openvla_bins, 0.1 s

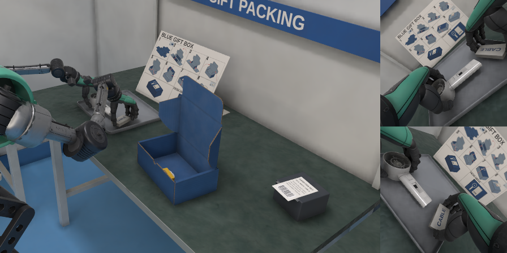R -270 -29 1610, -7 87 49, 54 -38 75, 64, tips 15 7 124, 21 86 125, 4 87 125, -13 80 122, -28 82 110. L -388 -104 1713, 13 80 59, -86 39 -34, 49, tips 16 -14 125, 21 -76 125, 4 -79 125, -12 -73 121, -27 -85 109. Base. Camera 817, 6 -87 -49

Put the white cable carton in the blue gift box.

129 113 118 128 128 128 132 128 128 128 128 128 128 128 128 128 128 128 128 128 128 128 128 115 120 128 128 128 89 128 128 128 128 128 128 128 128 128 128 128 128 128 128 128 128 128 128
